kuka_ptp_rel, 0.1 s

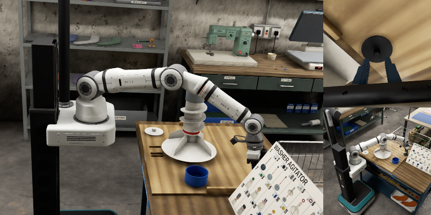R joints 29 68 47 -1 52 2, 743 -380 71, 18 -11 -98, 51 86 0, 30. Torso joints 513. Base. Camera 88 -1752 917, 16 91 -37, 99 -13 9

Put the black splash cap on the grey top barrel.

PTP_REL {A1 0.00, A2 0.42, A3 -0.17, A4 0.00, A5 -0.24, A6 0.01}
